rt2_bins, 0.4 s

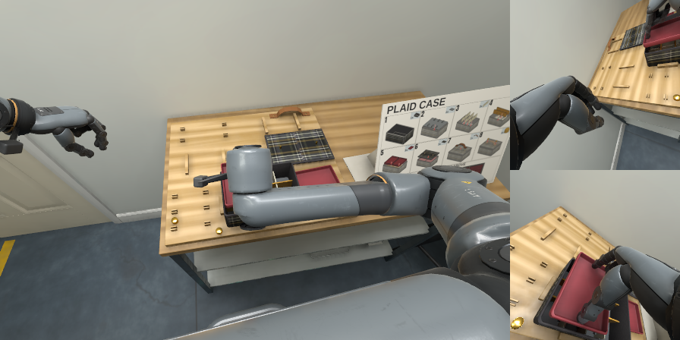R 452 -60 136, 1 -1 -100, 98 -18 1, 63, tips 15 -11 122, 28 94 127, 6 44 75, -13 40 67. L 562 273 214, 2 -1 -100, -68 74 -2, 12, tips 17 -32 124, 25 -61 125, 6 -61 125, -13 -40 67. Base. Head -13 55. Camera 120 -16 649, 56 -13 -82, -22 -98 0

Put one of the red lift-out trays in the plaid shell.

0 126 128 123 128 128 128 26 128 128 128 128 128 128 128 128 128 128 128 128 128 128 128 128 128 128 222 128 128 128 128 128 128 128 128 128 128 128 128 128 128 128 128 128
